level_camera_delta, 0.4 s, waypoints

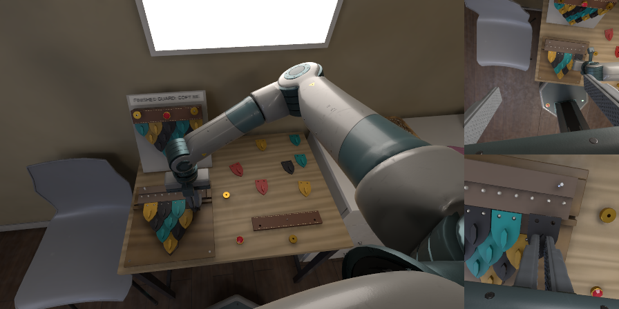R -129 696 361, 1 100 0, 99 -1 12, 9. L -361 79 376, 0 100 0, 93 0 37, 128. Base. Head -21 50. Camera 769, 0 77 64, 100 0 0

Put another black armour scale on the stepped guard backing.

R488510492500500501491 L501500500500500500500 B500500500
